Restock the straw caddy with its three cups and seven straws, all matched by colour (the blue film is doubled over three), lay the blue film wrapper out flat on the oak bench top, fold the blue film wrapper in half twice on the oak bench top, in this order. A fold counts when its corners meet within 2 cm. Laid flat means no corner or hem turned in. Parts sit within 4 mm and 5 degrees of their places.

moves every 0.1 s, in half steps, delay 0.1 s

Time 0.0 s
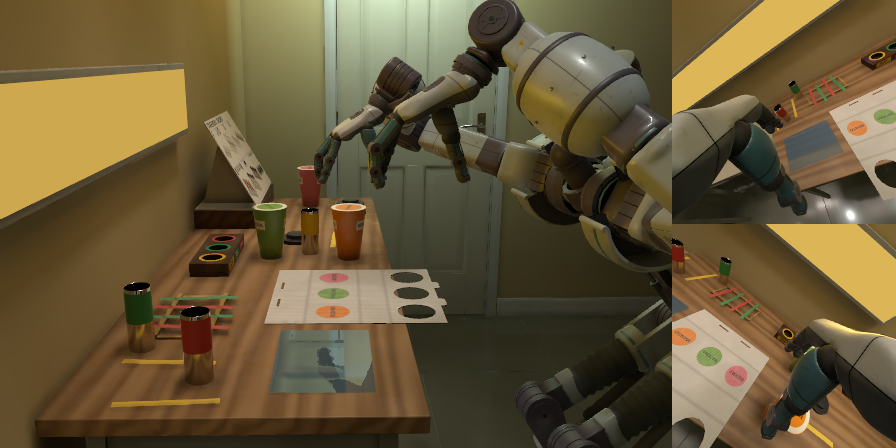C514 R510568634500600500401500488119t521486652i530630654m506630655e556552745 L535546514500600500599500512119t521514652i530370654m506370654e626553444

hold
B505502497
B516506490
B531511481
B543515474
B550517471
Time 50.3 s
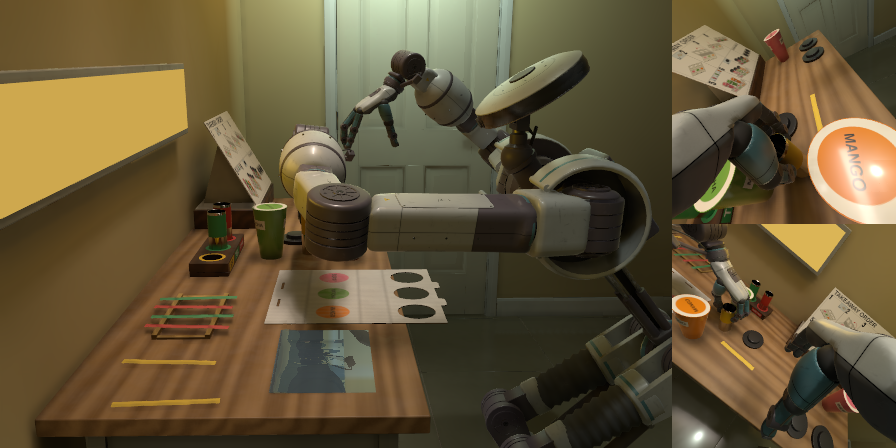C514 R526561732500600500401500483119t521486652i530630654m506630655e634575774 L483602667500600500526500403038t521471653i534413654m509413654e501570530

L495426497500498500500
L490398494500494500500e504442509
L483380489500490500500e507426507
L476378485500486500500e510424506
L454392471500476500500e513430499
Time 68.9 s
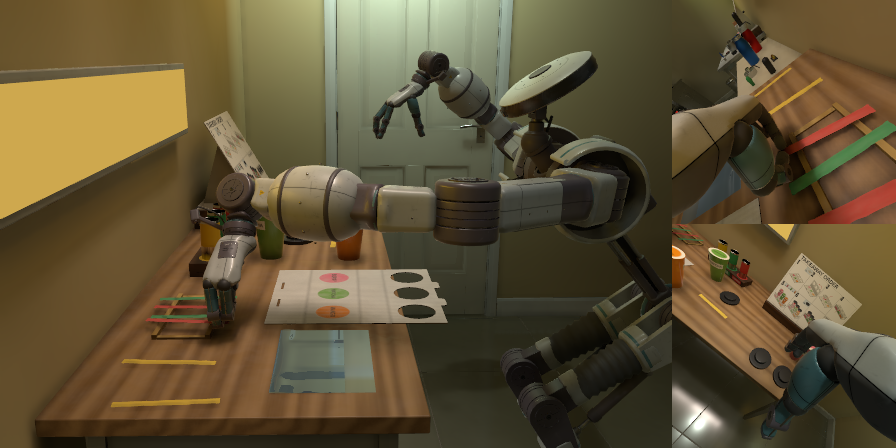C514 R554561792500600500402500483119t521486652i530630654m506630655e661576835 L446620540501600499509501600000t524457633i527431635m509446582e557564532

L482412578478532482500e463442555
L478420592473538479500e459444566
L475428600472540477500
L476428598473542476500
L479430598473542476500
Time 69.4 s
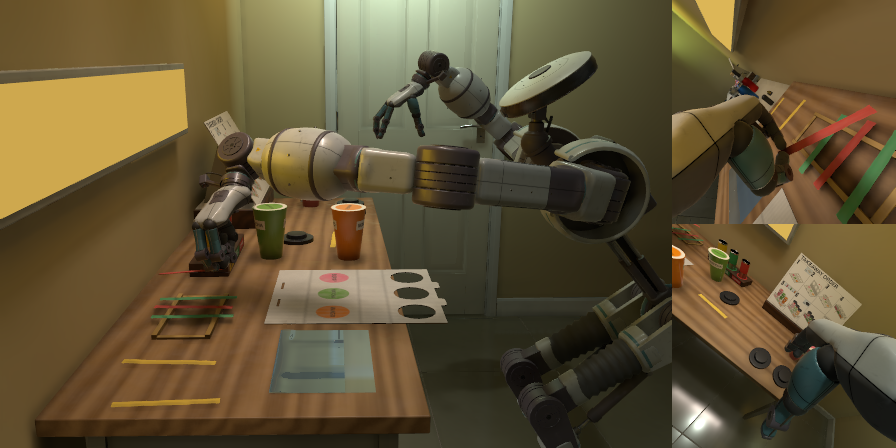C514 R554561792500600500402500483119t521486652i530630654m506630655e661576835 L441597562514596475542517589000t524457633i528432635m509445581e547550549

L481428599474542477500e470450574
L479428600473542479500e478446573
L479428600473542479500e482448574
L481432599474542477500e483456572
L482430597474542477500e487458570
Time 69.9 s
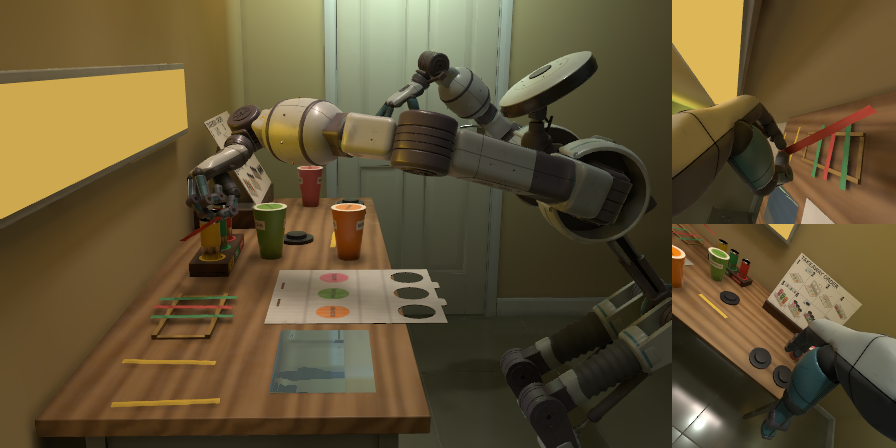C514 R554561792500600500402500483119t521486652i530630654m506630655e661576835 L436578587518582445577523560000t524457633i528432635m509445581e541537569

L483432595473542479500e490458569
L483432598473542479500e494458570
L483430598473542479500e497458569
L483434598473542479500e500464564
L483440598471542482500e501470559
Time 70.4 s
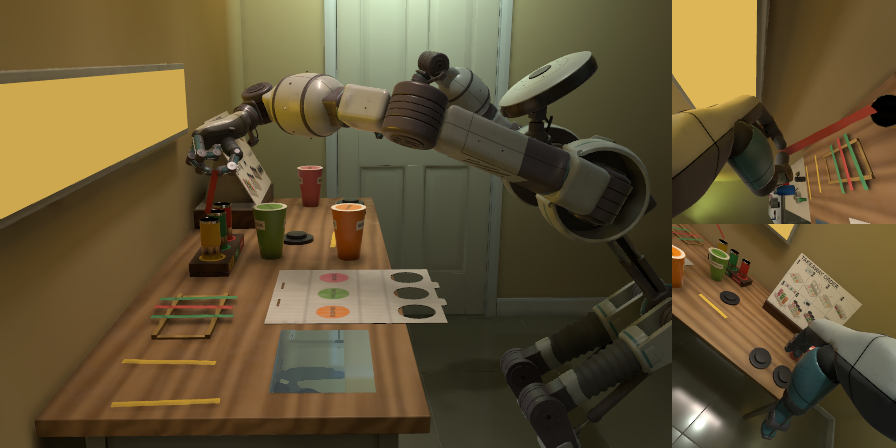C514 R554561792500600500402500483119t521486652i530630654m506630655e661576835 L431558613507561421597515520000t524457633i528432635m509445581e540526588

L485448599471544486500e496484547
L485458599470544491500e494500532
L485470599471544494500e491514522
L484482601468544499500e486528515
L486490602469546504500e487528506
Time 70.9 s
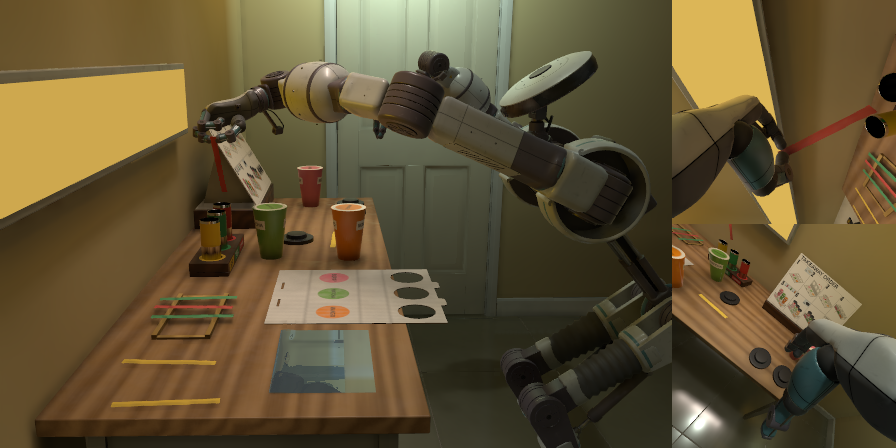C514 R554561792500600500402500483119t521486652i530630654m506630655e661576835 L426545640477538410597504477000t524457633i528432635m509445581e538527597

L486500597470546510500e492514505
L486508593471546512500e493518496
L487518584471544512500e487536487
L489528571473542514500e491532478
L492534542481532512500e497518475
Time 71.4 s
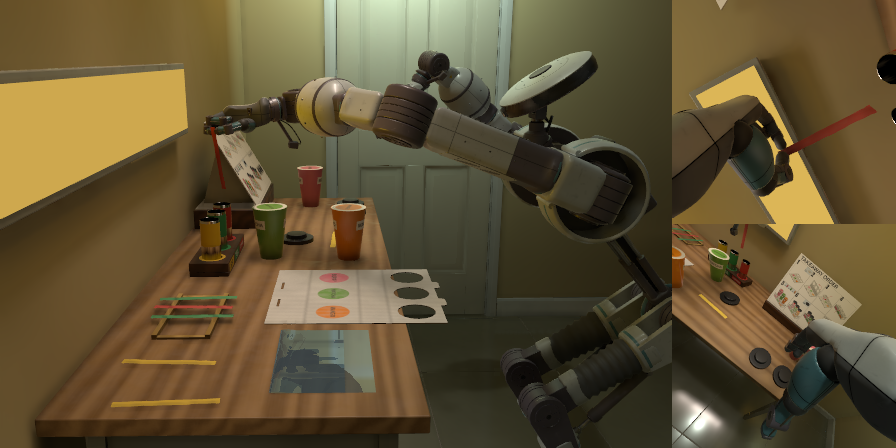C514 R554561793500600500402500483119t521486652i530630654m506630655e661576835 L422545666440509421580501439000t524457633i528432635m509445581e536533597

L498534518489522507500
L500522504495512504500
L498508499
hold
hold
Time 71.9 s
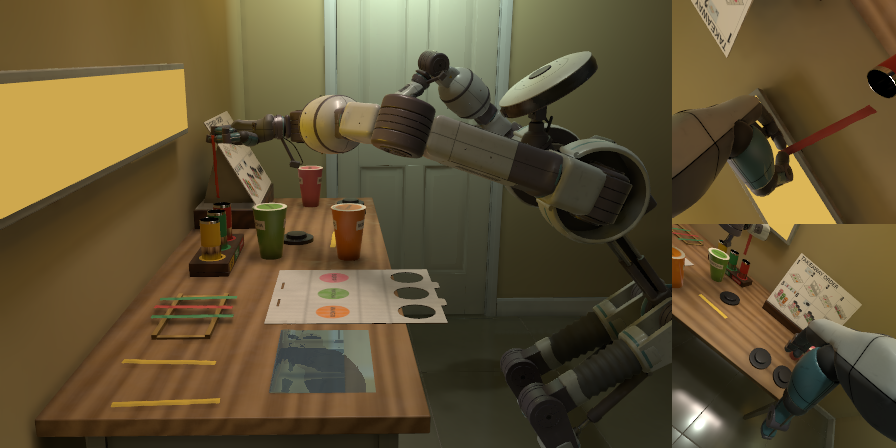C514 R554561792500600500402500483119t521486652i530630654m506630655e661576835 L420550670429500430570500429000t524457633i528432635m509445581e535535593

L502504501507500497500
L503506502515498495500
L502514504520498494500
L501526506521500492500
L502542504513500494500
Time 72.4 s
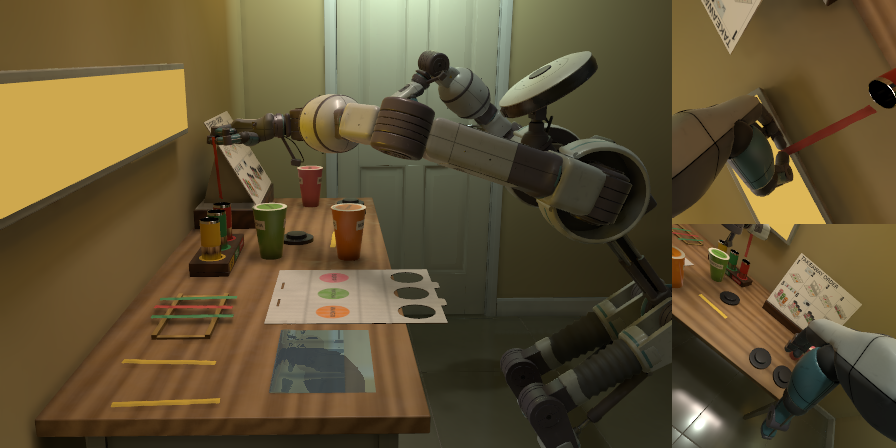C514 R554561792500600500402500483119t521486652i530630654m506630655e661576835 L421553671430511430571505430000t524457633i528432635m509445581e534538593

L502552501e493520500
L499568502e494524499
L499580502500500500500e490538496
L500588500e487544501
L500582500e491540499
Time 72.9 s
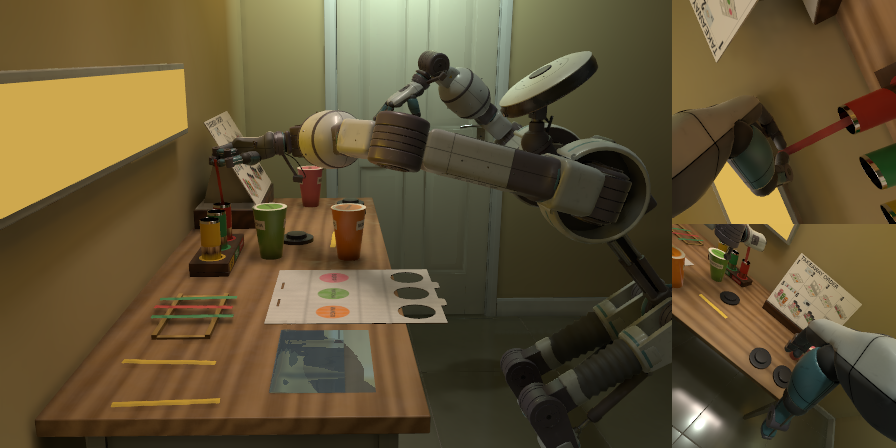C514 R554561792500600500402500483119t521486652i530630654m506630655e661575835 L421570672430515430571507430000t524457633i528432635m509445581e532547592

L500566500e492534502
L500542500e496522500
L500518500e499506502
L502508501e500502500
hold
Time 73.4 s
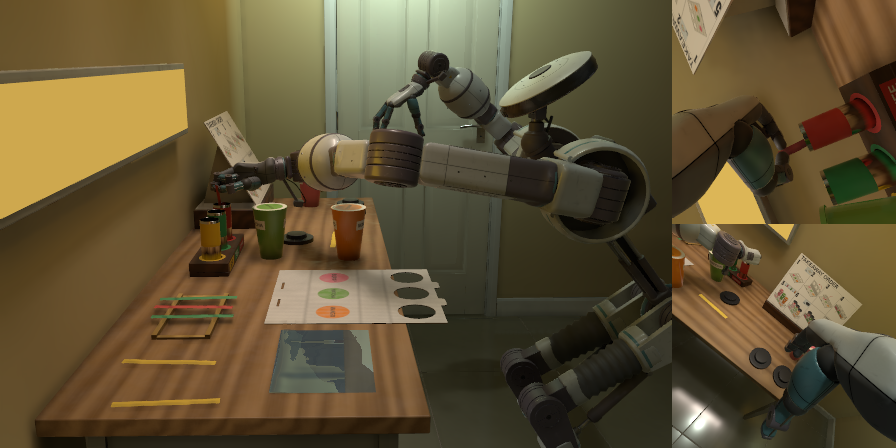C514 R554561792500600500402500483119t521486652i530630654m506630655e662575835 L421583672430515430571507430000t524457633i528432635m509445581e531551593

hold
L498498499
hold
hold
L498500499
L498500499
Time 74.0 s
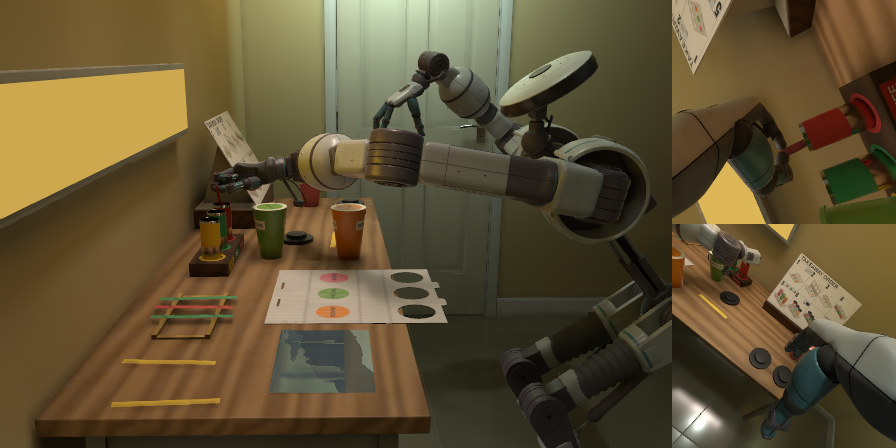C514 R554561792500600500402500483119t521486652i530630654m506630655e661575835 L421583672430515430571507430000t524457633i528432635m509445581e531552592

hold
hold
Li500502499m500500501
Lt500501499i499496499m500500505
Lt500506500i498490500m500501509
Lt500508500i498488500m500501509
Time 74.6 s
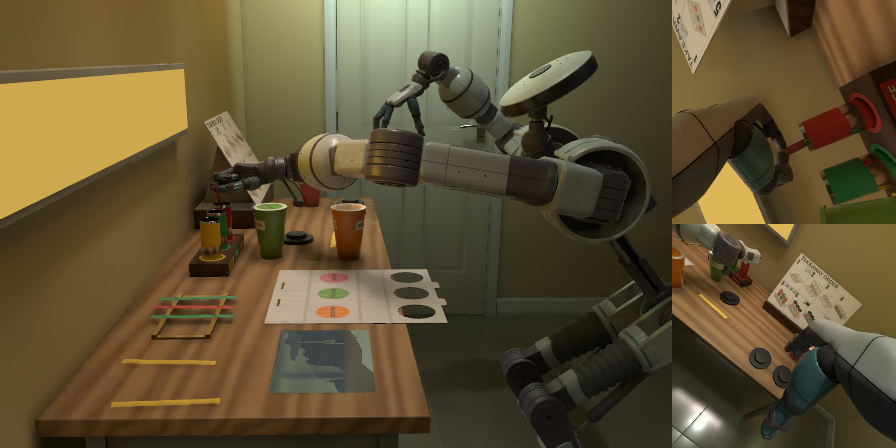C514 R554561792500600500402500483119t521486652i530630654m506630655e661575835 L421583671430515430571507430000t524457633i527430635m509445584e531552592

Lm500500506
Lm500499504
Li500499500
hold
L505492503
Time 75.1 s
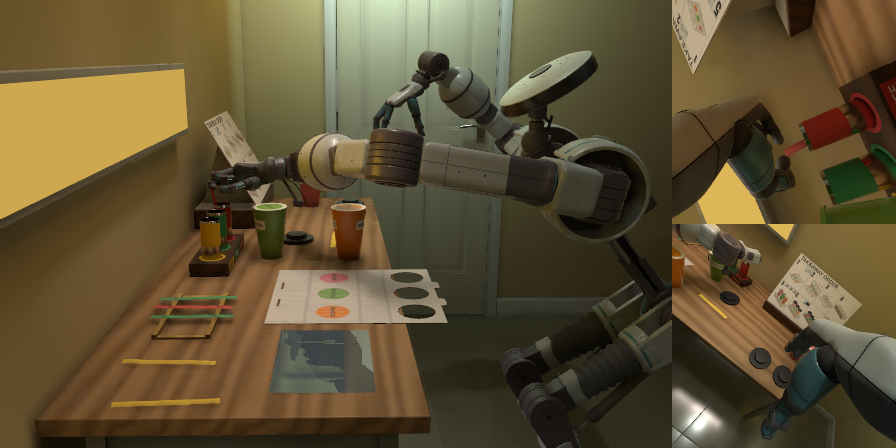C514 R554561792500600500402500483119t521486652i530630654m506630655e661575835 L421583671430515430571507430012t524464633i526419635m509445593e531552592

L512480510
L521466504507490497500
L529456488515476495500
L528460463522464495500e499484516
L519478439527456495500e499492509
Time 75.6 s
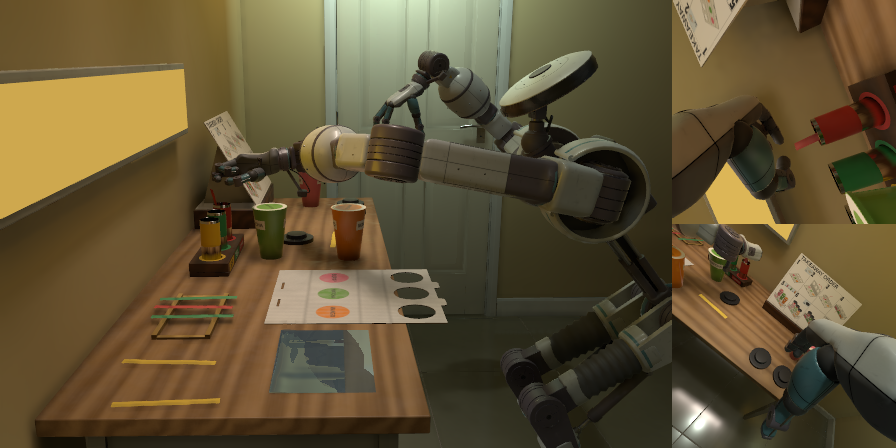C514 R554561792500600500402500483119t521486652i530630654m506630655e661575835 L426575670438522424578510439012t524465633i526419635m509445593e531548594

L510490424530454498500e499504502
L509496418531454503500e498510496
Re500500500 L508496415532454506500e498510492
L511496415531454507500
L510498416531454507500
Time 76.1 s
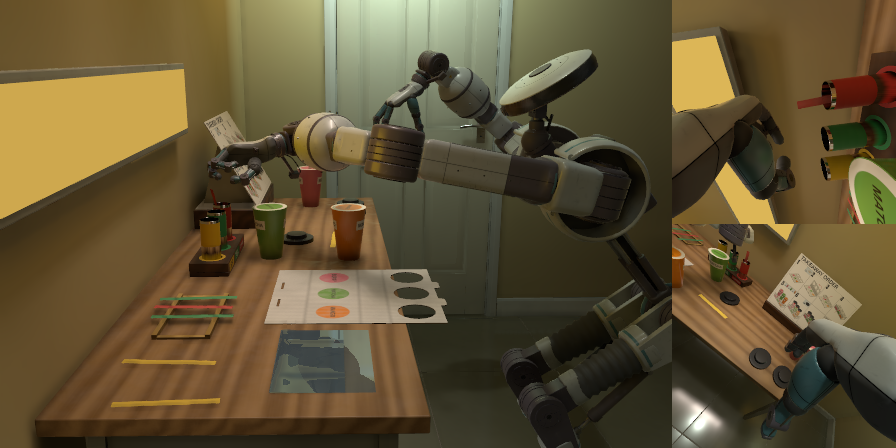C514 R554561792500600500402500483119t521486652i530630654m506630655e661576835 L431574649472545415596522480012t524465633i526419635m509445593e531551592

L510496416530454509500
L512496413531456510500e502512475
L511496410531456510500e504508472
L511494410529456511500e504510472
Re502498501 L512496413529456511500e505510470
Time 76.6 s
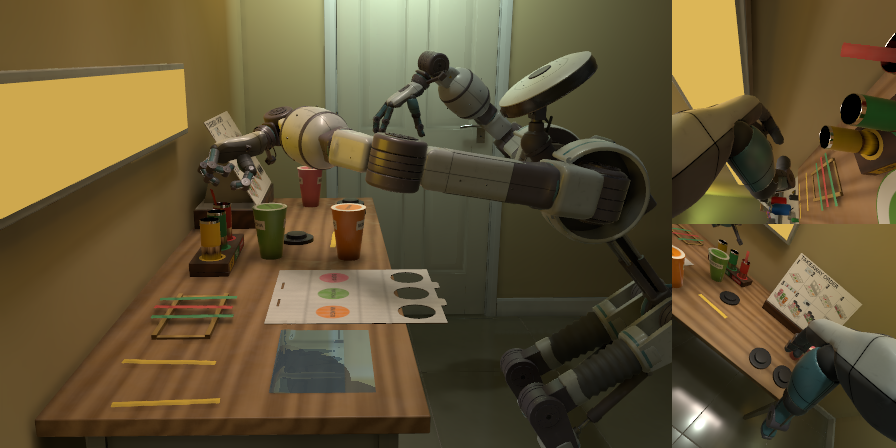C514 R554561792500600500402500483119t521486652i530630654m506630655e661576835 L435573626500568427592529527012t524465633i526419635m509445593e532554584

L512498413531456510500e511482467
Re503494499 L513494411531456510500e521446466
L516496411530456509500e526444462
L514496410530456512500e526452459
L512506409530456512500e527466453
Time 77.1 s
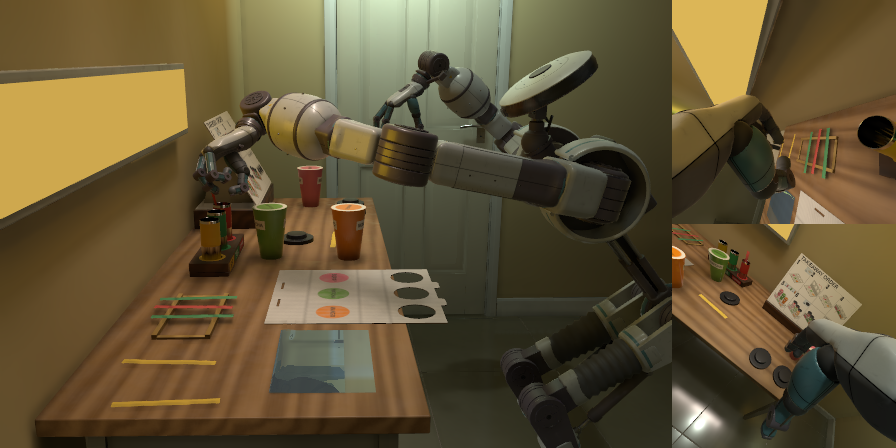C514 R554561792500600500402500483119t521486652i530630654m506630655e661576835 L439574604518587453570522568012t524465633i526419635m509445593e537544574

L515518405529458514500e526484443
L518538403528458515500e525502433
L520556404526458519500e531498428
L520572408523460519500e535504425
L520588416518464521500e534528422
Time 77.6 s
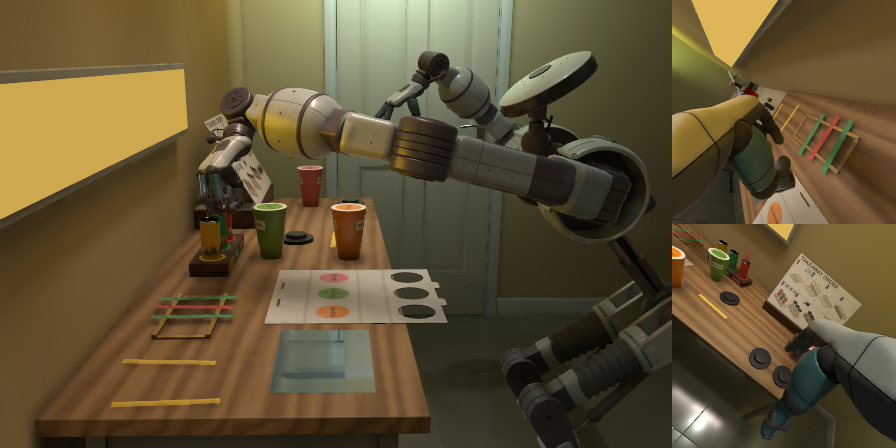C514 R554561792500600500402500482119t521486652i530630654m506630655e661575835 L443584580517597485534508594012t524465633i526419635m509445593e545543556

L516600425513468520500
L513602437510470518500
L512584455508476517500
L508560476504484512500e513528472
L504532493503490507500
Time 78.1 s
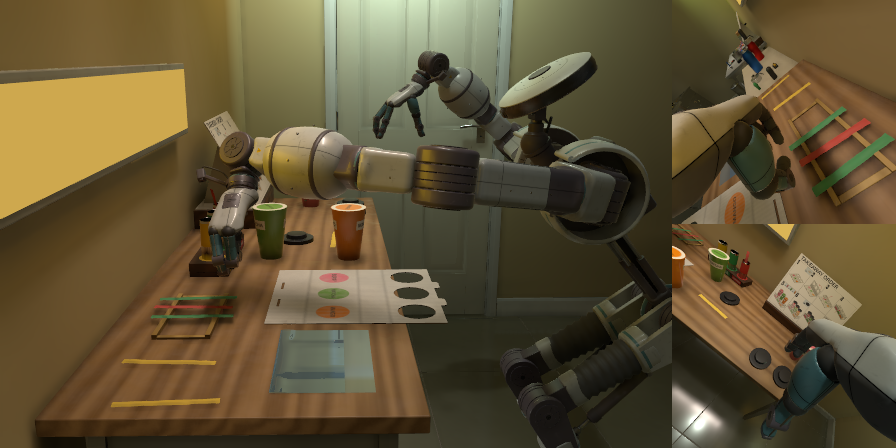C514 R553561792500600500402500482119t521486652i530630654m506630655e661576835 L446609563502600499507501600012t524465633i526419635m509445593e551555541

hold
hold
L498500499
hold
L499508502
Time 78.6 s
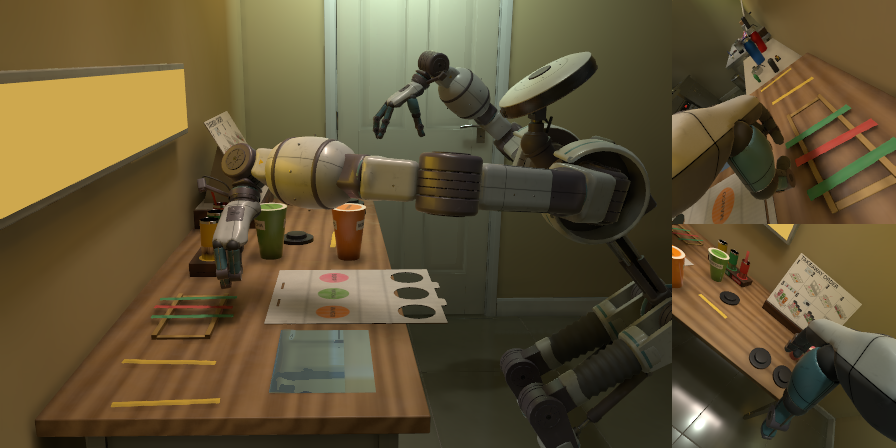C514 R554561792500600500402500483119t521486652i530630654m506630655e661576835 L447611563500600500504500600012t524465633i526419635m509445593e551556541

L494520506
L490538505
L489558507
L492558505
L496542502
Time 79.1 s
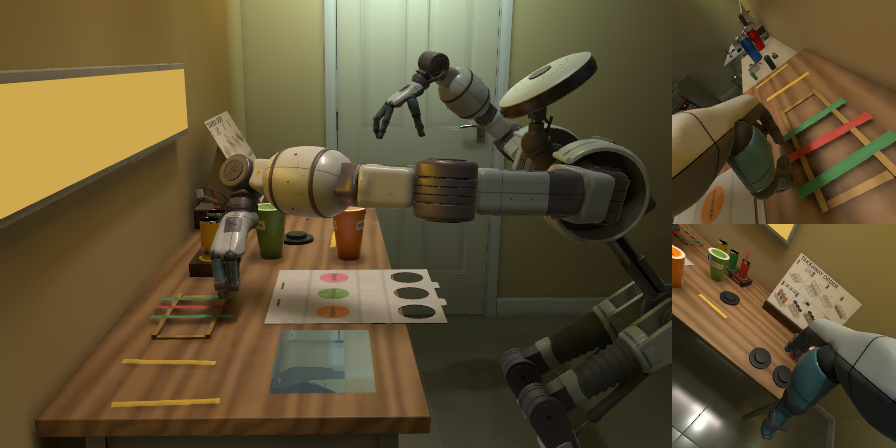C514 R554561792500600500402500483119t521486652i530630654m506630655e661576835 L445621565501600500504500600012t524465633i526419635m509445593e549562542

L498520499e500506500
L500508500e503496499
hold
hold
hold
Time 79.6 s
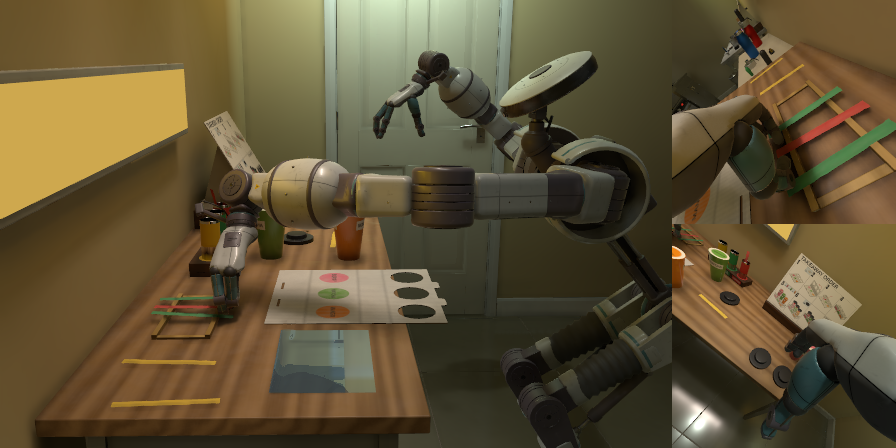C514 R554561792500600500402500483119t521486652i530630654m506630655e661576835 L444625565500600500504500600012t524465633i526419635m509445593e549562543

Lt500496500i500503500
Lt500495500i500505500
hold
Li500505500
Lt500498500i500505500
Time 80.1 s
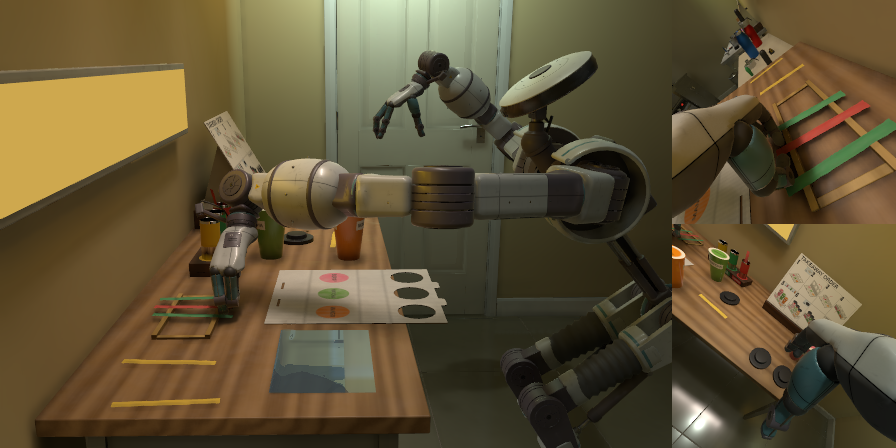C514 R554561792500600500402500483119t521486652i530630654m506630655e661576835 L444625565500600500504500600005t524460633i526423635m509445593e549562543

Li500505500
Lt500497500i501505500
Lt500496500i501505500
Lt500496500i501505500
Lt500500499i500501499
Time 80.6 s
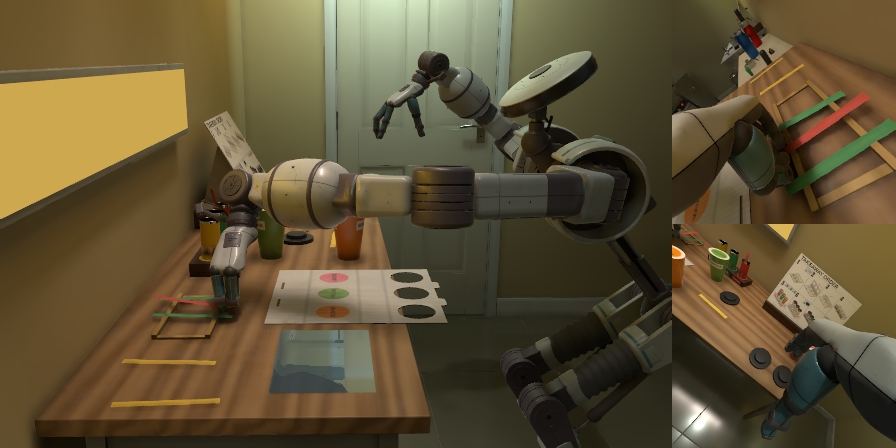C514 R554561792500600500402500483119t521486652i530630654m506630655e661576835 L444625565500600500504500600000t524457634i527430636m509445593e549562542

Lt501498498i500502498m500500498
Li500503498m500501496
Lt501496499
Lm500500496
Lm500500496
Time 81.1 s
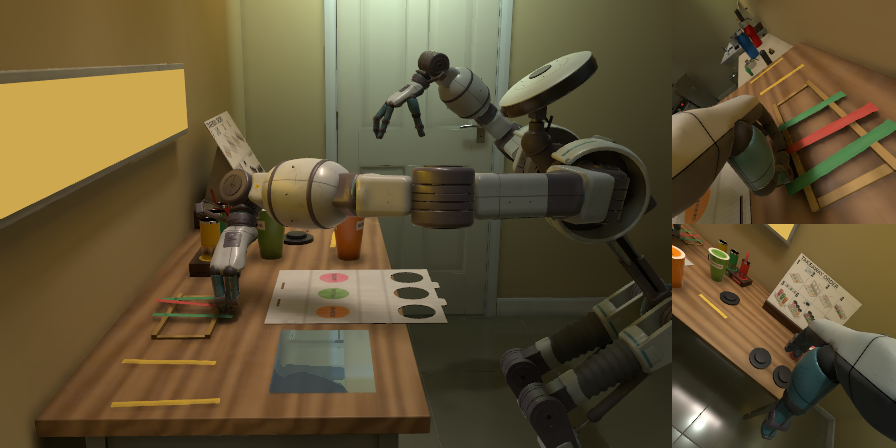C514 R554561792500600500402500483119t521486652i530630654m506630655e661576835 L444625565500600500504500600000t524457633i527431635m509446589e549562542

hold
Lm500500496
L499494502
L499476502498502499500m500500496
L496450514495508497500i501504498m500499497
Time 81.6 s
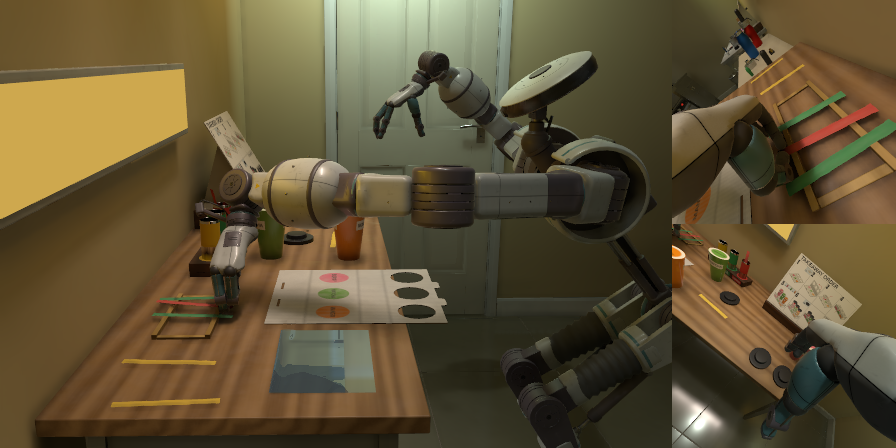C514 R554561792500600500402500483119t521486652i530630654m506630655e661576835 L444624565500600500504500600000t524456633i527431635m509446584e549561543

L490420534489518491500
L485408557482528484500e475446555
L480414573478536479500e471440572
L479424579474540477500
L480430582473542476500
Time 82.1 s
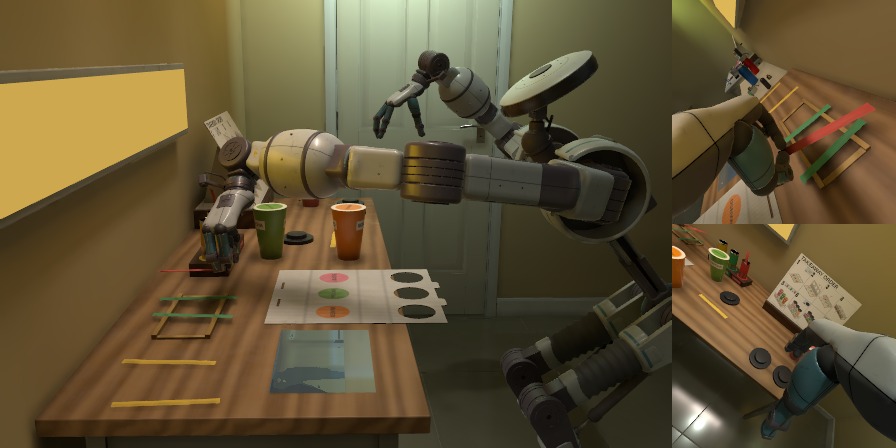C514 R554561793500600500402500483119t521486652i530630654m506630655e661575835 L441603577511598484528512595000t524457634i528432635m509445581e543548557

L480430582473542476500
L482428581473542479500e481452575
L482428581473542479500e489448574
L482428581474542477500e491452575
L482430581474542477500
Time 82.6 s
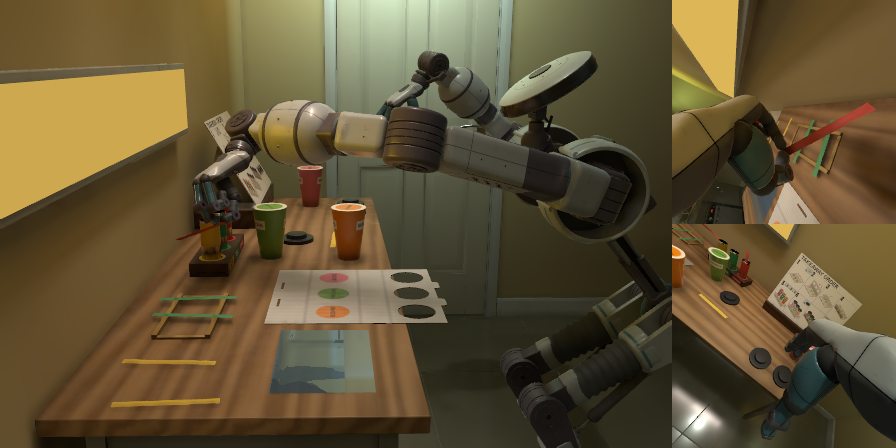C514 R554561792500600500402500483119t521486652i530630654m506630655e661576835 L437583598519587454566523571000t524457634i528432635m509445581e538536578

L483432579474542477500
L485432580474542477500
L485430580473542479500e504460561
L485432580473544479500e507460556
L486432579473544479500e508460555
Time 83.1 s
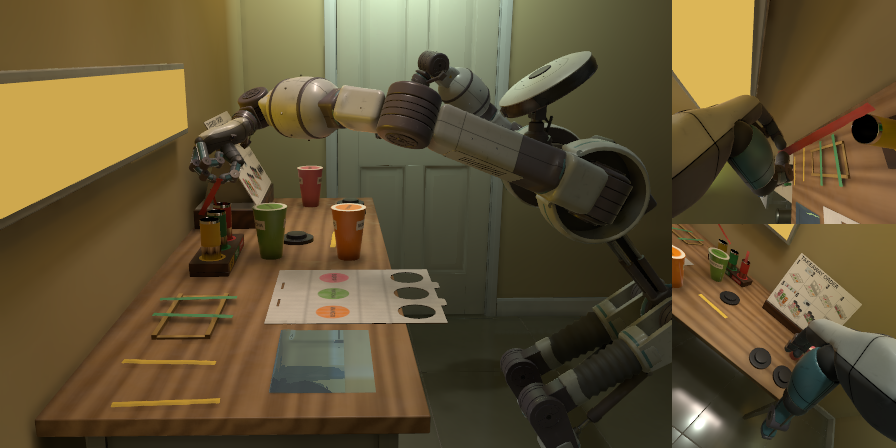C514 R554561792500600500402500483119t521486652i530630654m506630655e661576835 L432564618513568428592519534000t524457634i528432635m509445581e539526595

L486438579473542479500e509472546
L488444580471542482500e501492532
L487456581471544486500e497506517
L486466583469546493500e491520504
L488474582469546497500e489524495
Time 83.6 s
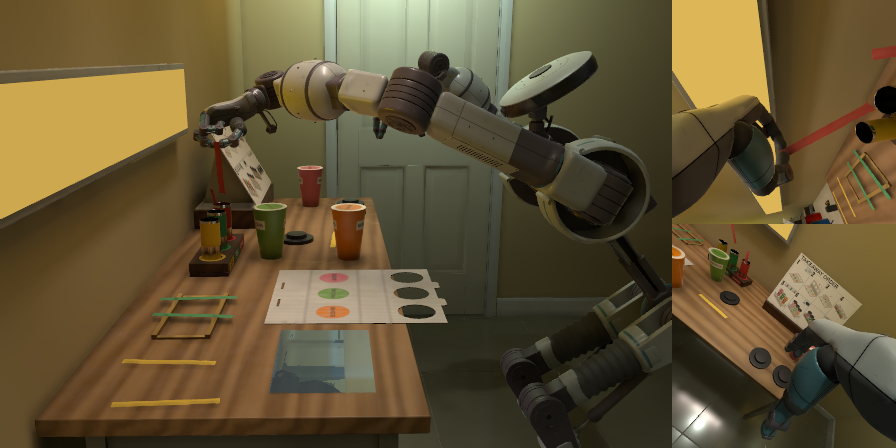C514 R554561792500600500402500483119t521486652i530630654m506630655e661576835 L428547640489545411599507491000t524457634i528432635m509445581e539524604

L489486581468546501500e490522489
L489494578470546507500e491518487
L487506577469546511500e488530481
L489514571471544512500e490530475
L488524564473544514500e494524468
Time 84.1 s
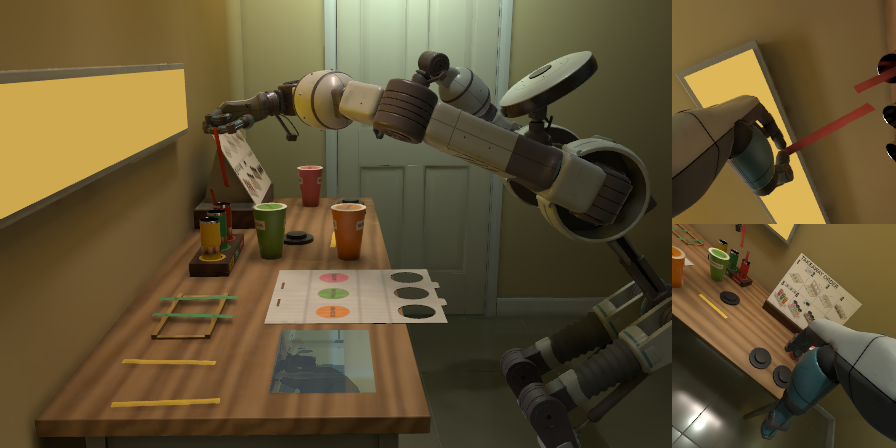C514 R554561792500600500402500483119t521486652i530630654m506630655e661576835 L423544662450517415586503449000t524457634i528432635m509445581e536531600

L493530545478538512500
L497536524485528509500
L499530506491516506500
hold
L501506498500502500500
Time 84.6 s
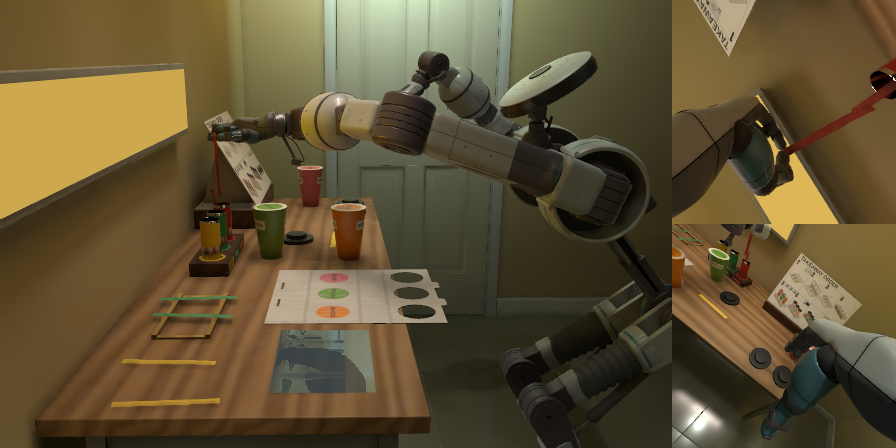C514 R554561792500600500402500483119t521486652i530630654m506630655e661576835 L421550671429500429571500429000t524457634i528432635m509445581e536535594

L501500498
hold
L500502500504500498500
L501506503509500496500
L502512504517498496500
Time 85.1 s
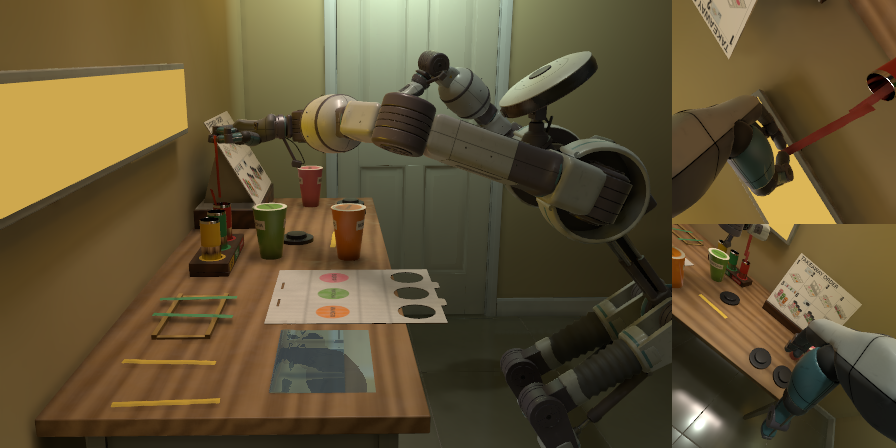C514 R554561792500600500402500483119t521486652i530630654m506630655e661576835 L422550671429502430570501429000t524457634i528432635m509445581e535535593

L504522505519498496500
L502538504515500495500e494516499
L501550503e494518499
L500560500502500501500e490528501
L500576500e488538500
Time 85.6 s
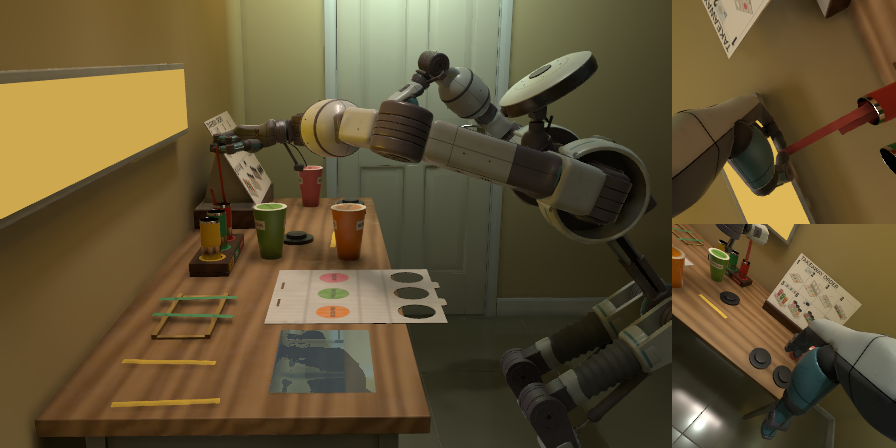C514 R554561792500600500402500483119t521486652i530630654m506630655e661575835 L422560672430513430571507430000t524457634i528432635m509445581e534541593

L499584502e488542500
L499584502e488540504
L500570500e493532500
L501552498
L500530500
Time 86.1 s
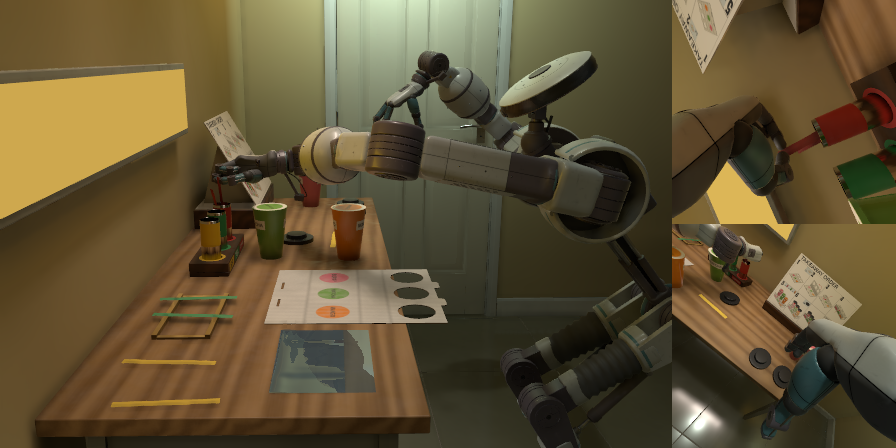C514 R554561792500600500402500483119t521486652i530630654m506630655e661576835 L422580672430512430571507430000t524457634i528432635m509445581e531550593

L500510500
hold
hold
hold
Lt500497498i500502499
Lt500501499i499496500m500501505
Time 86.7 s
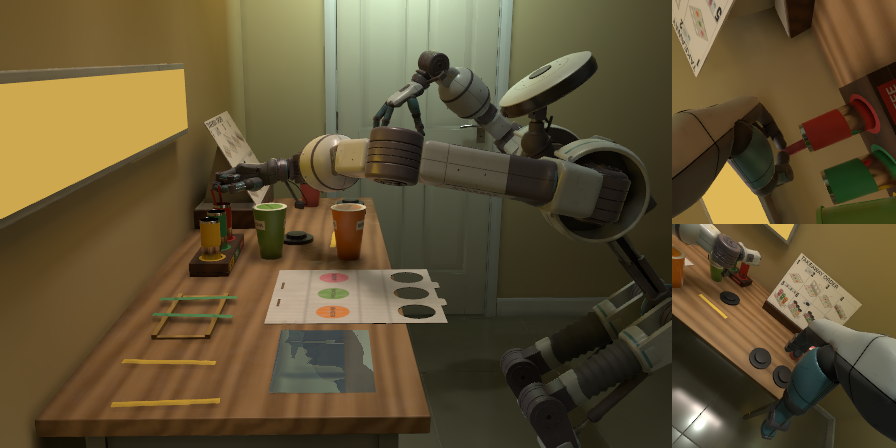C514 R554561792500600500402500483119t521486652i530630654m506630655e661576835 L422583672430512430571507430000t524457634i528432635m509445581e531551593

Lt500506500i499490500m500500507
Lt500508501i499488500m500500508
Lt500507500m500500507
Lt500503500
Lm500500503
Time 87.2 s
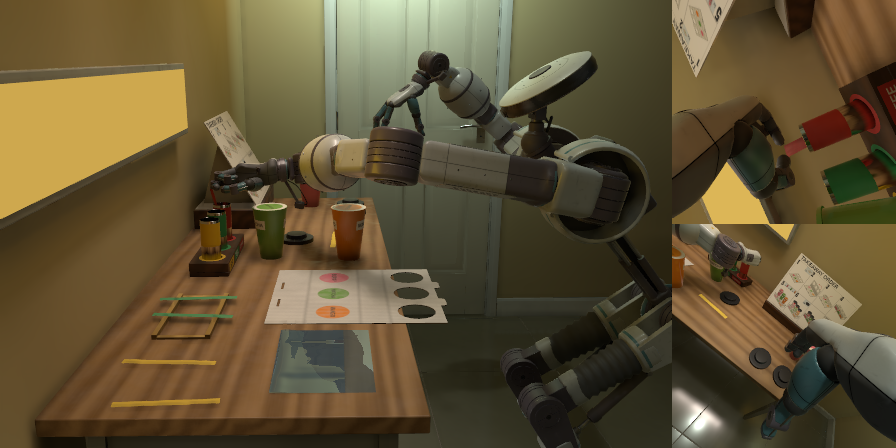C514 R554561792500600500402500483119t521486652i530630654m506630655e661576835 L422583672430512430571507430011t524464634i526420635m509445591e531551593

hold
L505492503
L512480510501498498500
L521466504507490497500
L529456483515476498500e505476510
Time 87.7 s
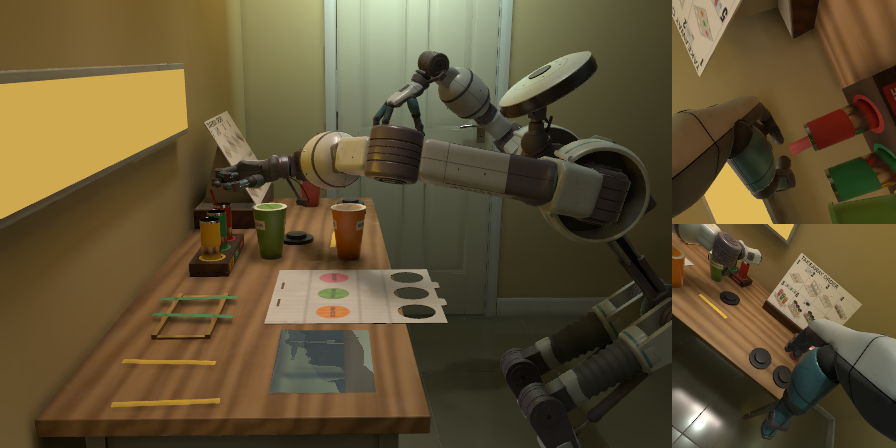C514 R554561792500600500402500483119t521486652i530630654m506630655e661576835 L425579673432514428573508432011t524464634i526419635m509445593e531549594

L529460454523462498500
L519476432527456498500
L510496416530454498500
L508498408531452503500e499508490
L509496407531452507500
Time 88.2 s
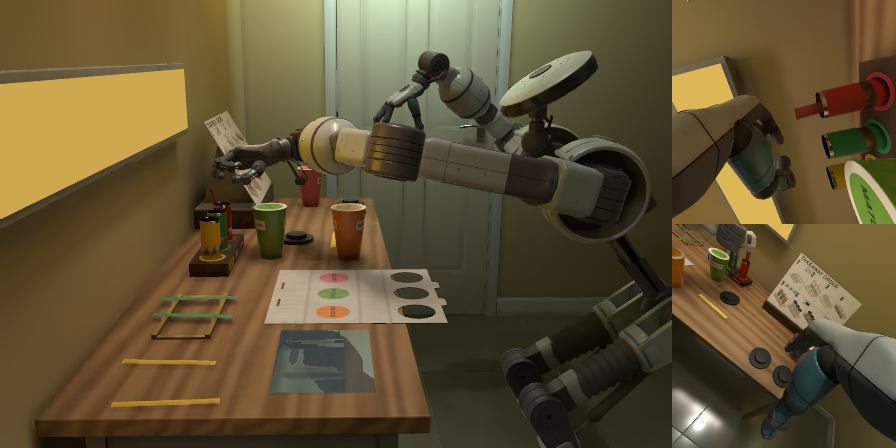C514 R553561792500600500402500483119t521486652i530630654m506630655e661576835 L431574654463536414593520468012t524464634i526419635m509445593e531549593

L511494408531454510500
L511496408531454510500
L510498405531454510500e504512472
Re500500500 L511496403531454510500e505510470
L513494404530454512500e508510465
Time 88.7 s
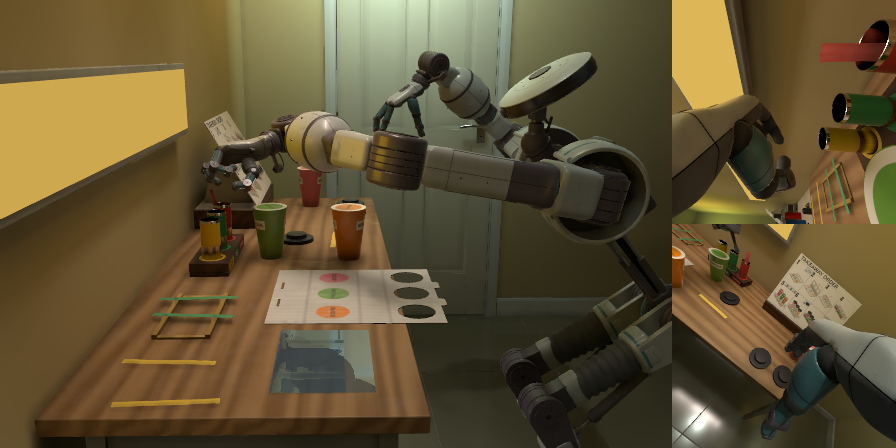C514 R554561792500600500402500482119t521486652i530630654m506630655e661576835 L435574629494559420594530515012t524464634i526419635m509445593e532553585

L514492403530454512500e509510463
L514500403530456512500e513490461
Re500502500 L511498400530456512500e522454462
L512492401530454512500e528436463
L517494402532456513500e528444459
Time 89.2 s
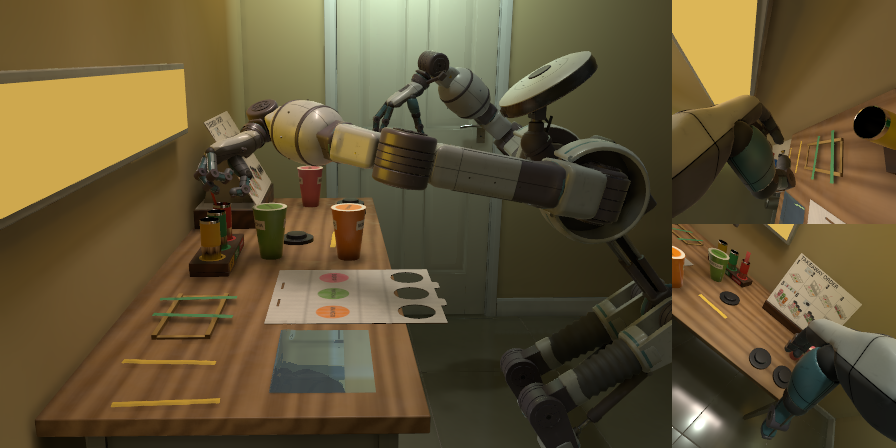C514 R553561792500600500402500483119t521486652i530630654m506630655e661575835 L439574604516581443574528560012t524464634i526419635m509445593e536546575

L515496401532456513500e529462454
L514508398532456513500e526478450
L515518396531458515500e526494440
L519538394528458515500e531502432
L519556394526458519500e536514424
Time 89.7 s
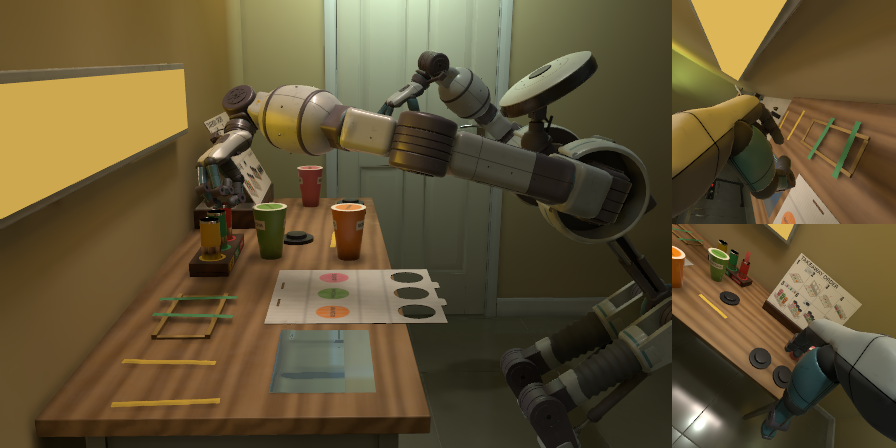C514 R554561792500600500402500483119t521486652i530630654m506630655e661576835 L444579578521595477540513591012t524464634i526419635m509445593e544541560

L521572400522462521500e537524419
L520588408516466520500e538528425
L518596419512468519500e535536432
L516600432512470519500e532546438
L512584451510476518500e526540450
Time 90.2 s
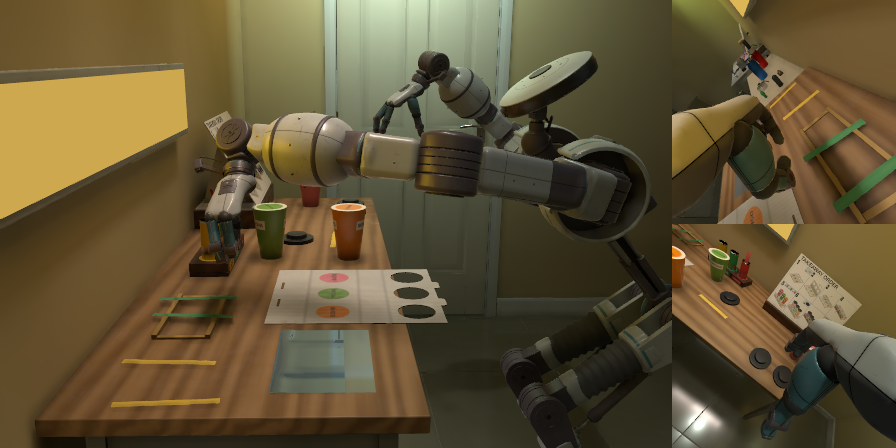C514 R554561792500600500402500483119t521486652i530630654m506630655e661576835 L448602555506600497507503600012t524464634i526419635m509445593e553550540

L507562474506484513500
L503534492503490507500
L500512500501496503500
hold
hold
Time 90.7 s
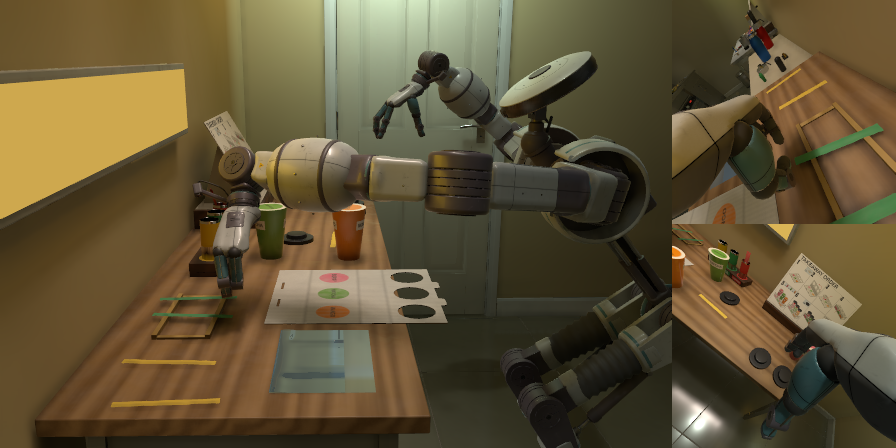C514 R554561793500600500402500483119t521486652i530630654m506630655e661576835 L448611552500600500499500600012t524464634i526419635m509445593e555555536

hold
L497514501500506500500
L491530504500512500500
L489550503500514500500
L489560503500514500500
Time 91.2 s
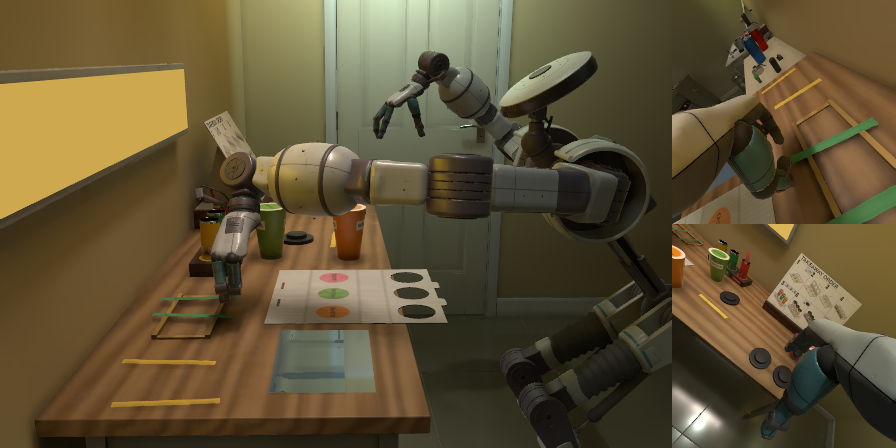C514 R554561792500600500402500483119t521486652i530630654m506630655e661576835 L447617552500600500506500600012t524464634i526419635m509445593e555557536

L494554501
L497532501e501510498
L500514500
hold
hold
